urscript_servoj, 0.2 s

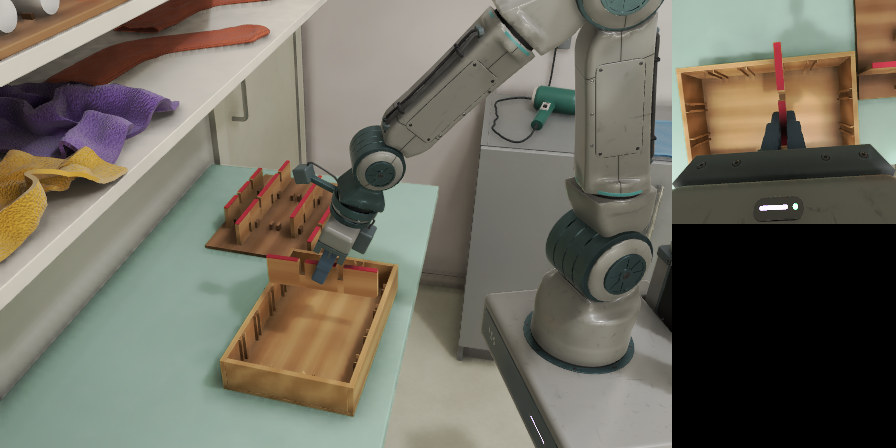R joints -11 3 -22 135 -11 21 22, 452 -93 965, 35 -15 -93, -40 -92 0, 7. Torso joints 477. Base. Camera 523 726 1561, -10 -84 -53, -99 12 -1
servoj([-0.1938, 0.0526, -0.3862, 2.3511, -0.1866, 0.3696, 0.3871])
rq_move(239)
set_torso([0.477])
set_base([0.000, 0.000, 0.0000])

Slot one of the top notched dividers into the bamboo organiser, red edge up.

servoj([-0.1982, 0.0607, -0.3884, 2.3711, -0.2029, 0.3256, 0.4093])
rq_move(254)
